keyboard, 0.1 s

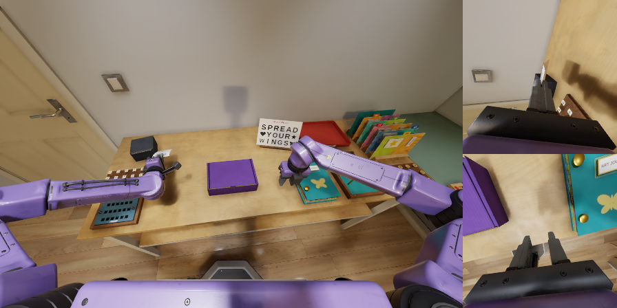R 229 566 324, 0 100 6, 100 0 3, 34. L -324 547 441, -24 34 91, 9 94 -33, 0. Base. Head 0 50. Camera 1502, 0 77 64, 100 0 0

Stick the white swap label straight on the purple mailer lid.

R> a9 w11 L> d23 s4 e1 x1
